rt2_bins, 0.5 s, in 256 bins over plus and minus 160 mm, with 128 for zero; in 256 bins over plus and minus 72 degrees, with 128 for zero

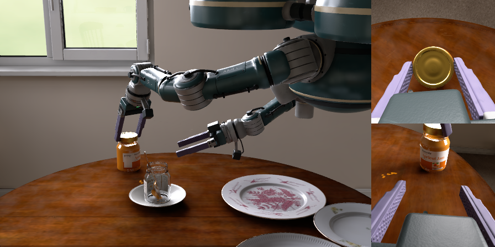R 413 168 69, 69 64 -35, 68 -74 -1, 80. L 531 278 109, 44 -9 -90, -20 -98 0, 60. Camera -558 1130 560, 67 -68 -29, -71 -70 0

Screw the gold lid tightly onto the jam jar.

0 128 128 128 128 128 128 0 128 129 128 128 128 94 94
